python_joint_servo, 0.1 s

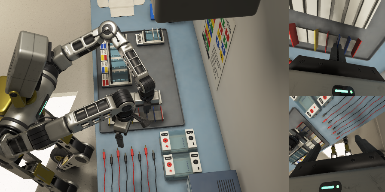R joints 137 1 -126 49 -35 100 -142, 490 -45 332, 0 0 -100, 0 -100 0, 110. L joints -62 142 51 90 -67 70 -26, 492 226 66, 0 0 -100, 92 39 0, 2. Torso joints 330. Base. Camera 748 -671 1559, -16 54 -83, 96 29 0
right.servo_j([2.388, 0.010, -2.194, 0.860, -0.605, 1.749, -2.475])
right.gripper.move(0.110)
left.servo_j([-1.089, 2.487, 0.885, 1.573, -1.168, 1.219, -0.460])
left.gripper.move(0.002)
torso.move(0.330)
base.move(0.000, 0.000, 0.000)

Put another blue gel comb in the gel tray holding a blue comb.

right.servo_j([2.388, 0.010, -2.194, 0.860, -0.605, 1.749, -2.474])
left.servo_j([-0.993, 2.386, 0.874, 1.647, -1.164, 1.286, -0.487])
left.gripper.move(0.000)
